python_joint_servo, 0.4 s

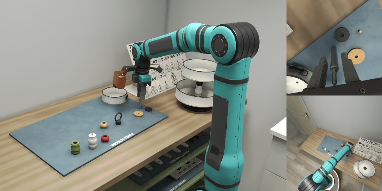R joints -31 0 114 0 66 -84, 546 291 829, 0 0 -100, -91 -42 0, 28. Camera -835 310 1497, 90 -2 -43, 0 -100 4
arm.servo_j([-0.540, -0.002, 1.988, 0.002, 1.155, -1.467])
arm.gripper.move(0.028)

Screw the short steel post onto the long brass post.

arm.servo_j([-0.541, -0.003, 1.987, 0.001, 1.158, -1.466])
arm.gripper.move(0.000)
